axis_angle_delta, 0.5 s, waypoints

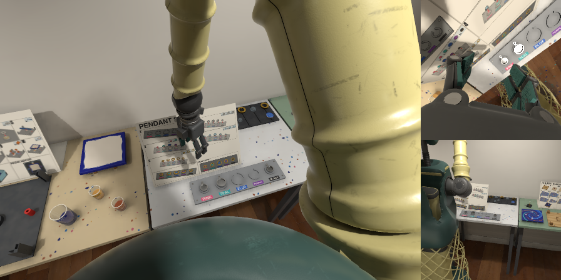R 570 -82 1044, 0 0 -100, -85 -52 0, 74. Base. Head -16 51. Camera 123 -21 1637, 60 -17 -78, -28 -96 0

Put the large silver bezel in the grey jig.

position: 10.6 2.1 9.7; rotation: 0.00 0.00 1.00 33.2
base: 0.0 0.0 0.0
